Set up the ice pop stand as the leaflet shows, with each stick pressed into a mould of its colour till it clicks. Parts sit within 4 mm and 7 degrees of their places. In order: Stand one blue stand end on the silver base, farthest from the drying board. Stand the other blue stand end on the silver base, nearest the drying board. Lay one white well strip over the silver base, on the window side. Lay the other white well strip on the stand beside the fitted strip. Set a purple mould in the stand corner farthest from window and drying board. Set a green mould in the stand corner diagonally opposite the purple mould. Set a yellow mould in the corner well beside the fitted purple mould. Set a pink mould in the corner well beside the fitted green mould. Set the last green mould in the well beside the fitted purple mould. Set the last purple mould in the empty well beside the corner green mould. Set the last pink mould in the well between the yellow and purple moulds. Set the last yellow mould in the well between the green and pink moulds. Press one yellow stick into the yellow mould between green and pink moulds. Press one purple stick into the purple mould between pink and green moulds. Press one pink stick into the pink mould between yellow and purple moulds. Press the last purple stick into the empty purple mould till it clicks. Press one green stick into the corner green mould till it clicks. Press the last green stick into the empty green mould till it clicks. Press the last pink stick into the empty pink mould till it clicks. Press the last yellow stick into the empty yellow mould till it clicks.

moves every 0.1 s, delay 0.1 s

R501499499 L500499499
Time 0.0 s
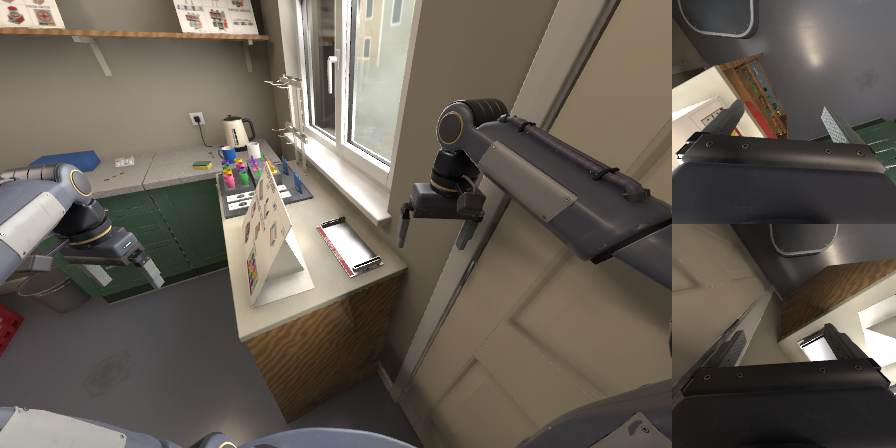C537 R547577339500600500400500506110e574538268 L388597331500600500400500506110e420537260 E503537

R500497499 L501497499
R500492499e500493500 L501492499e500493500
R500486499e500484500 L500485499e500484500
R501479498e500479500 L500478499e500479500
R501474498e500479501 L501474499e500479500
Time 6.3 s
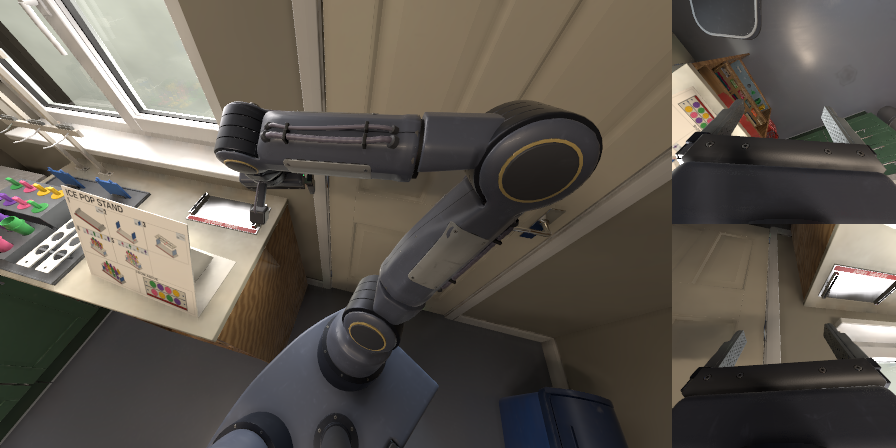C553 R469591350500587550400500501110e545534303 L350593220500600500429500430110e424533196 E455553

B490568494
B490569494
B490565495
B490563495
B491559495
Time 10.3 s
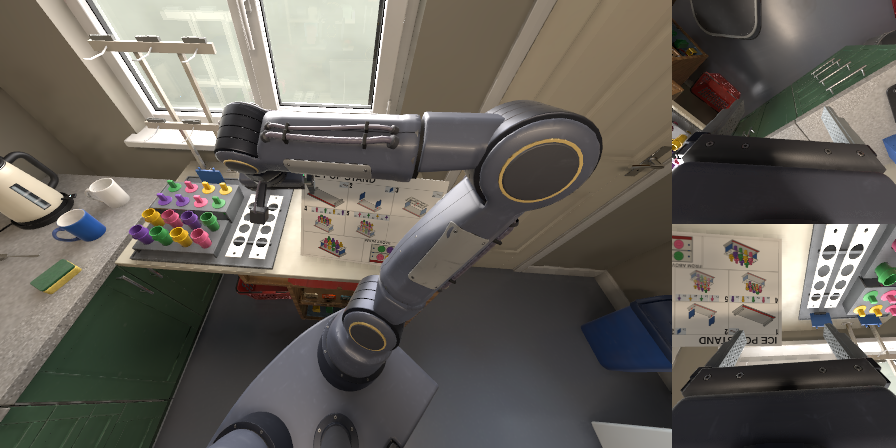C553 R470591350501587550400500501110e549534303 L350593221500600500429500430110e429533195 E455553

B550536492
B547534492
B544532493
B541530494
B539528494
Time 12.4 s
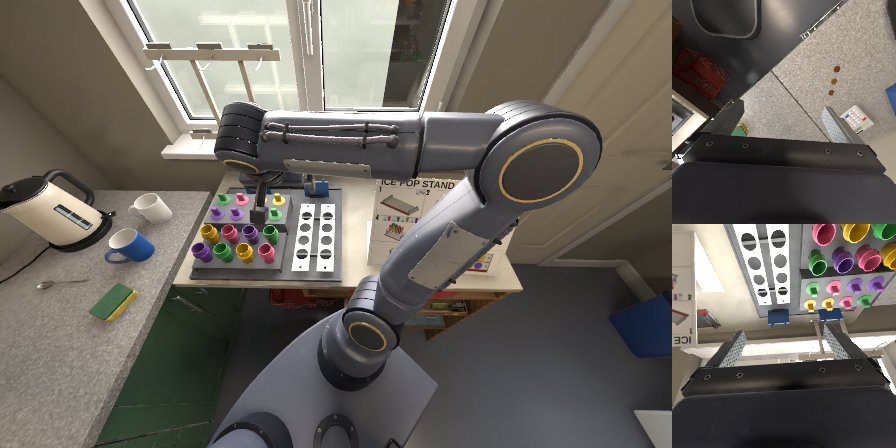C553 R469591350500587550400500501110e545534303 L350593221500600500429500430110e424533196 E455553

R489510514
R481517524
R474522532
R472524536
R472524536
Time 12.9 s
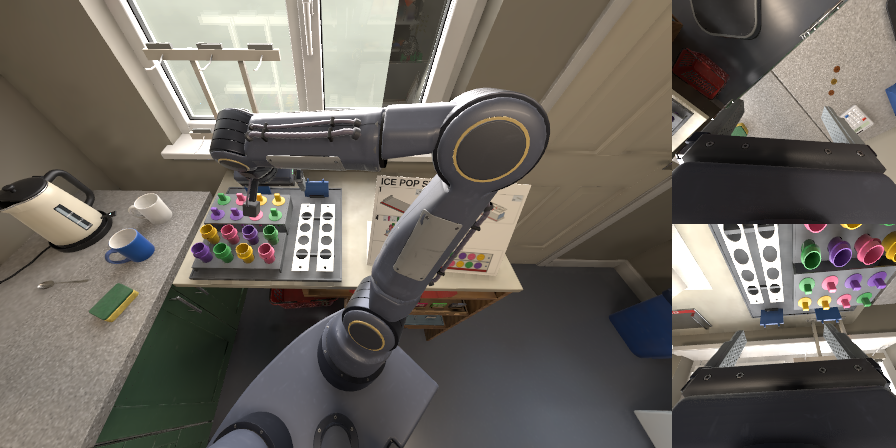C553 R461598360501587550400500501110e535532310 L350593221500600500429500430110e425533196 E455553

R472524536
R472525536
R471525536
R471524537
R471525537500501501500
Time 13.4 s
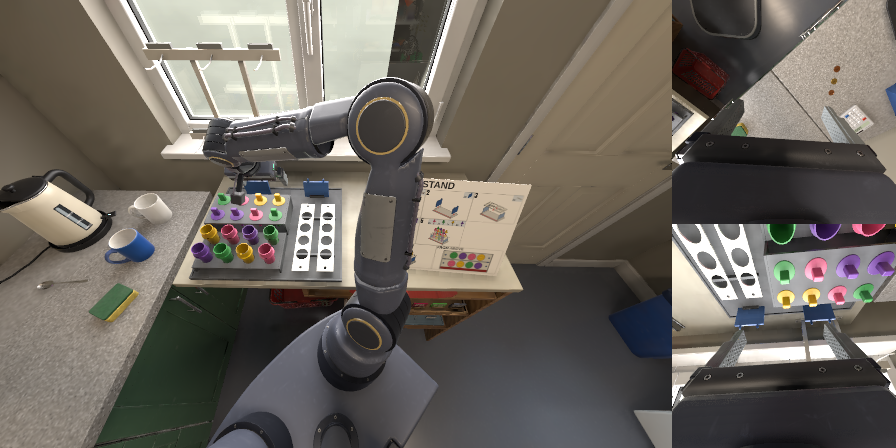C553 R445612380501587550400501501110e514536323 L350593221500600500429500430110e425533196 E455553

R472525536
R472524536
R471524536
R471524536
R473523534
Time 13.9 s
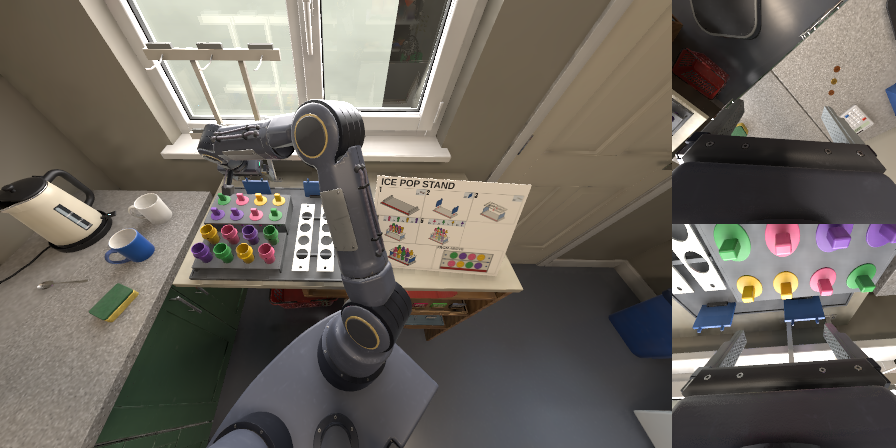C553 R429626400501587549400500502110e494549336 L350593220500600500429500430110e425533196 E455553

R479518527
R487511517
R494504509
R499500502501500500500
hold
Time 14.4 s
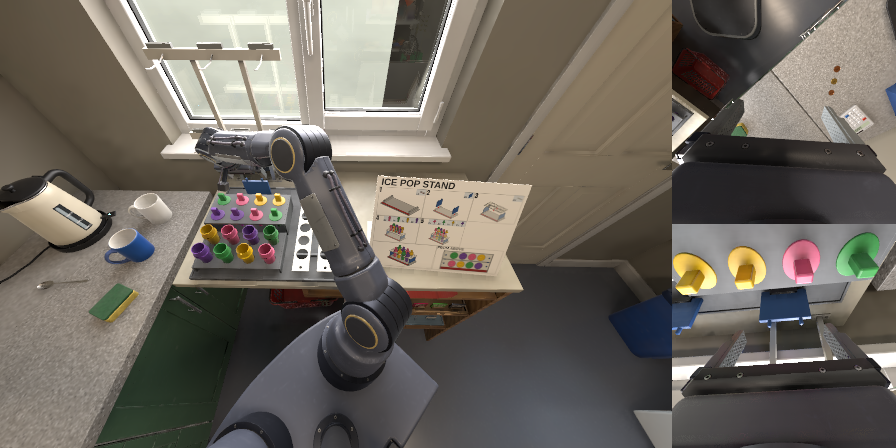C553 R419634413501587550400500502110e482561343 L350593220500600500429500430110e425533196 E455553

hold
hold
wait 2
R502498500
hold
hold
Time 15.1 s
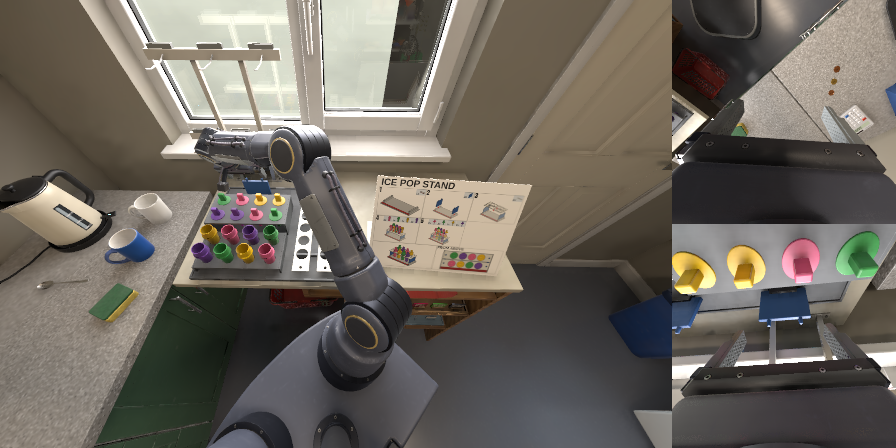C553 R419634413501587550400500502110e482561343 L350593220500600500429500430110e425533196 E455553

R501500499
hold
R501504502e500505505
R501512507
R501521512
R501525515
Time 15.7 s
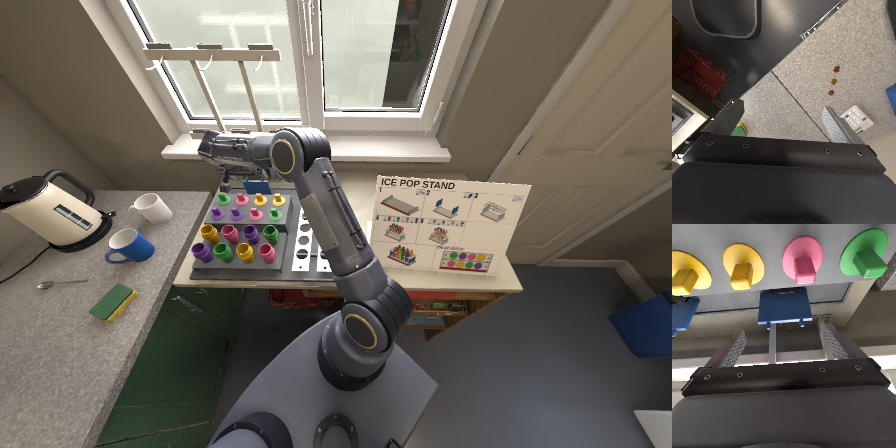C553 R419638415501587550400500502110e482563345 L350593220500600500429500430110e425533196 E455553

R501527515
R501526515500500501500
R502523513
R501518510
R501510506
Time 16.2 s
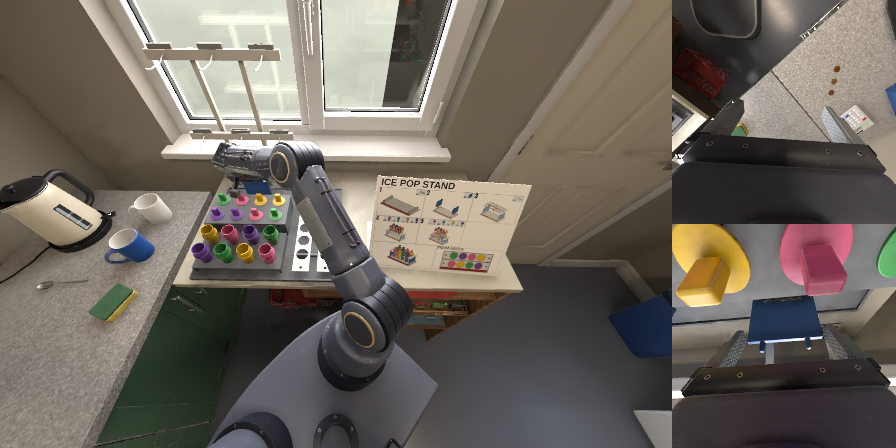C553 R419653423501587550400500502110e478574350 L350593220500600500429500430110e425533196 E455553

hold
hold
R501499499500500500460
R501499499500500500460
R501499499500500500460
hold
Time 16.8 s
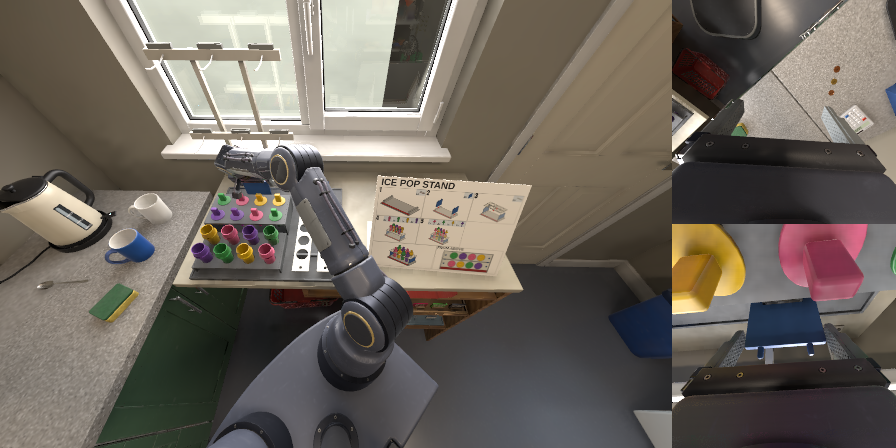C553 R419654424501587550400500502107e478575351 L350593220500600500429500430110e425533196 E455553

R501499499500500500460
R501499500500500500490
R501499500500500500490
R501500499500500500490
hold
hold
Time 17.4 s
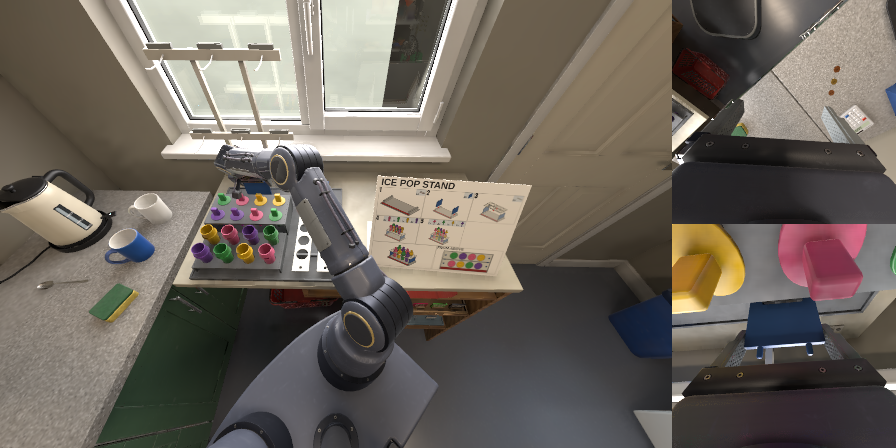C553 R419654424501587550400500502099e478575351 L350593220500600500429500430110e425533196 E455553

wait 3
R501490500
R501478498
R501464490
R501456481
R501452478
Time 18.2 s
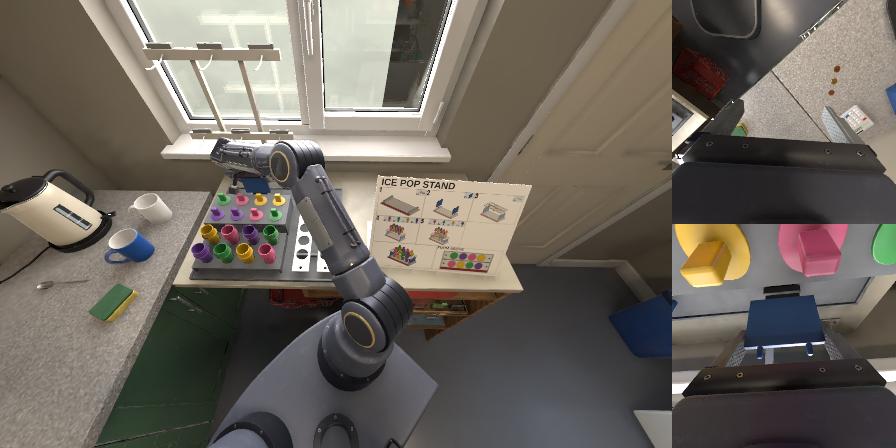C553 R419646422501587550400500502099e479571348 L350593220500600500429500430110e425533195 E455553

R501451481500500500500e510478488
R501451489e508485492
R501448496e504490493
R500448499
R502448500
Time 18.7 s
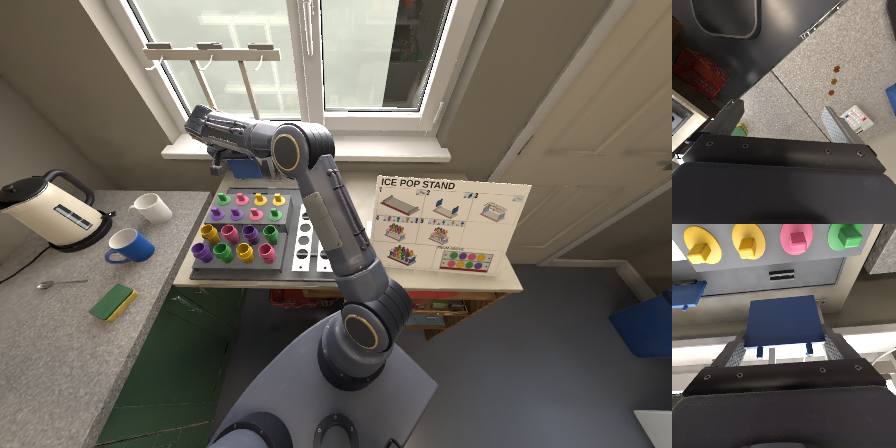C553 R419618414501587550400500502099e484559342 L350593220500600500429500430110e425533196 E455553

R509450500500497500500
R518455500500493500500
R533473500500489500500
R545492501500485500500
R551504500500482501500
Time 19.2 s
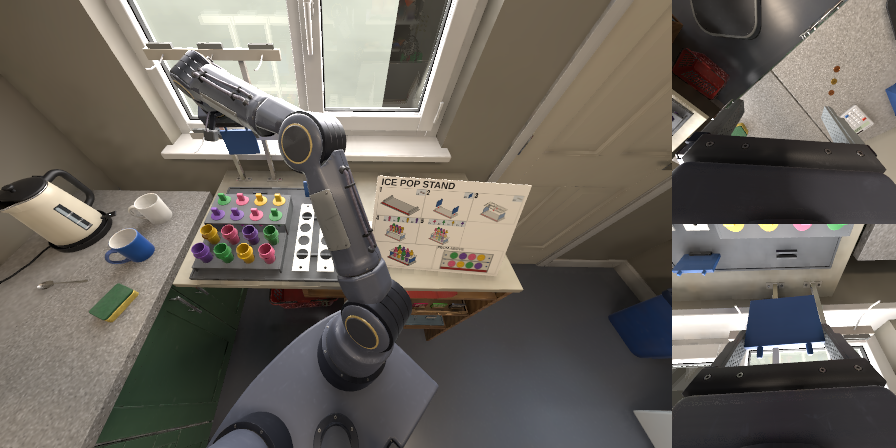C553 R427595414496587550400500492099e492552339 L350593220500600500429500430110e425533196 E455553

R550510499500482501500
R548511498500482500500
R549511499500482499500
R548511499500482500500
R549511498499482500500
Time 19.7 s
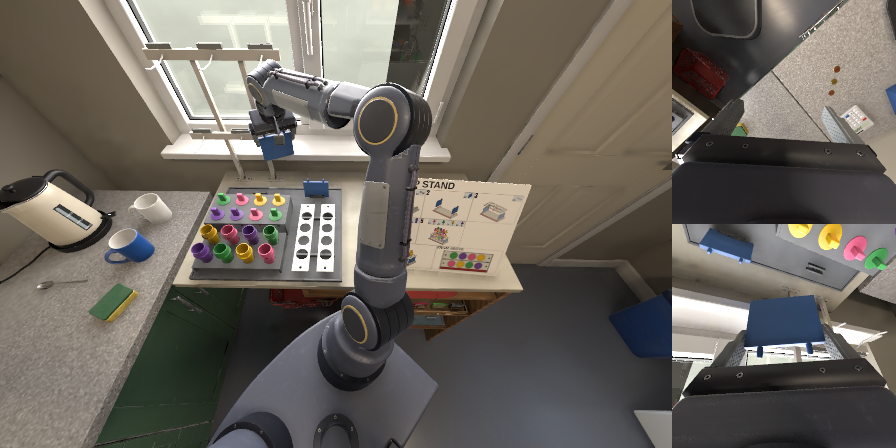C553 R453600414479586546409500458099e522541333 L350593220500600500429500430110e425533196 E455553

R550511498499482500500
R549511499500482500500
R550511499500481500500
R549510498500481499500
R550511498500482499500
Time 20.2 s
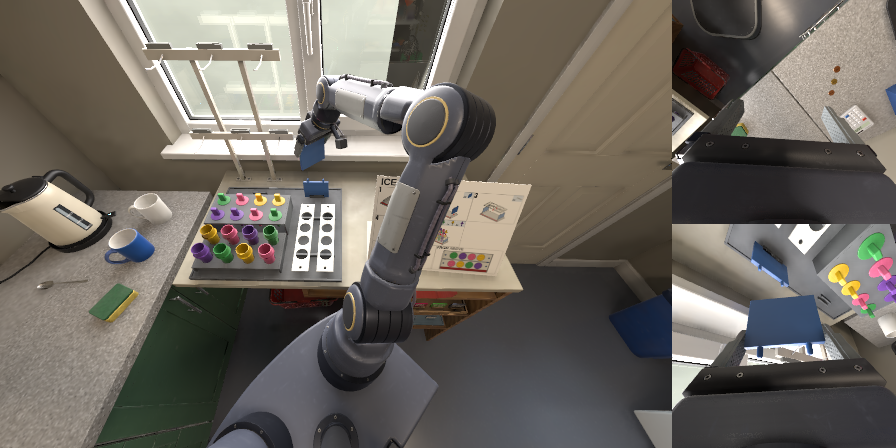C553 R480606414464586535429499430099e537539325 L350593220500600500429500430110e425533196 E455553

R551512498500482500500
R551512497500481500500
R551511497501481500500
R549511498501481500500e517513510
R549511498500482499500e519516513
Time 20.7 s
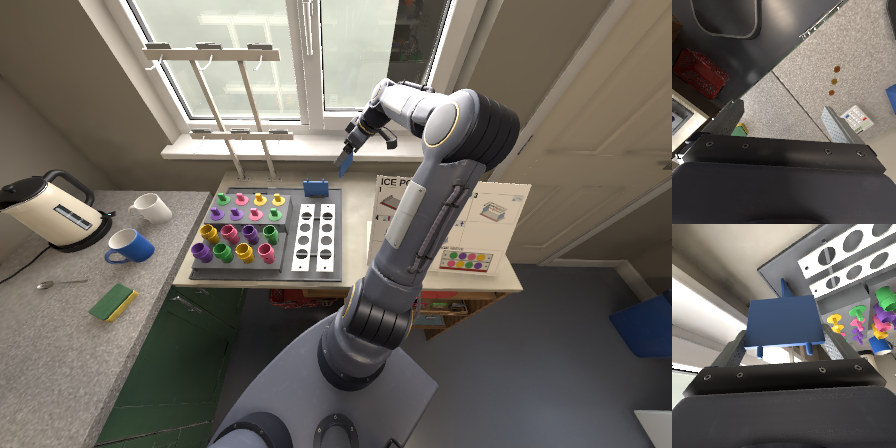C553 R508613413454586521457500409099e544542325 L350593221500600500429500430110e424533196 E455553

R550512497500482499500
R550512497500482500500
R548517497500483500500
R540521497500486500500
R524521498500491500500
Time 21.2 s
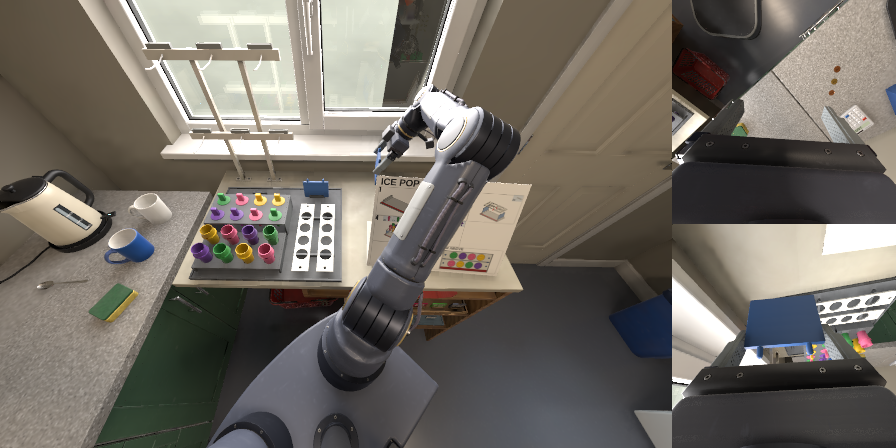C553 R535620412450586504491500400099e554552333 L350593221500600500429500430110e424533196 E455553

R509518499
R502511498
hold
R500499499
hold
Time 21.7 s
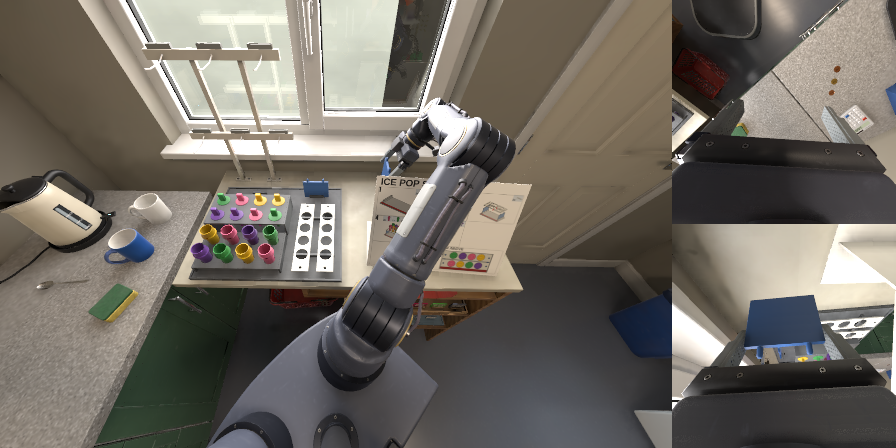C553 R541628411450586500499500400099e558557337 L350593221500600500429500430110e424533196 E455553

hold
B497496500
B491490500
B484482500
B478475500
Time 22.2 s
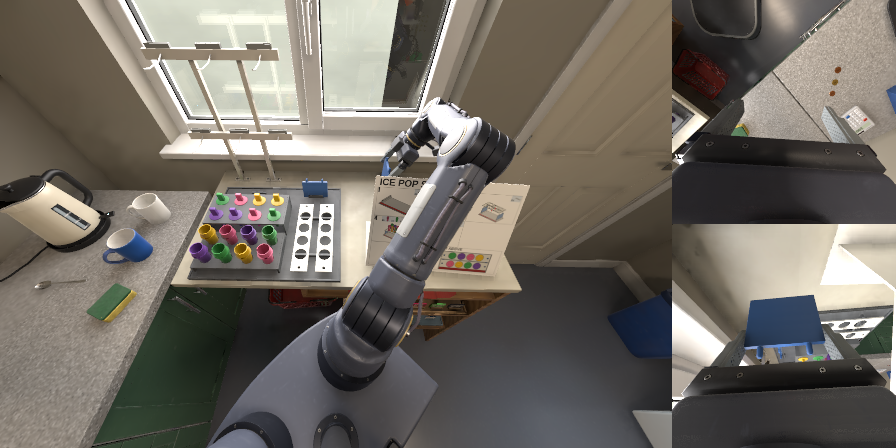C553 R542628411450587500499500400099e561557337 L350593220501600500429500430110e428533196 E455553

B473469499
B468464499
B464458500
B461455500
B458452499
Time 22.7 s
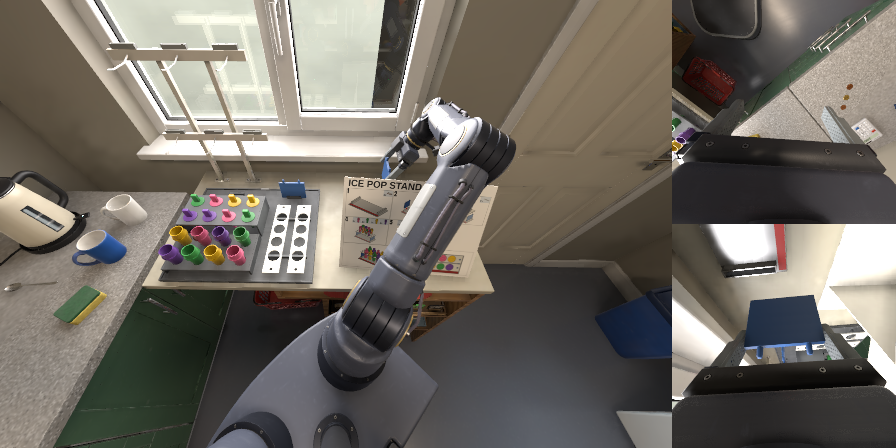C553 R541628411450587501498500400099e558557337 L350593220500600500429500430110e425533196 E455553

B456450499
B455449499
B456450499
B458452500
B459453500
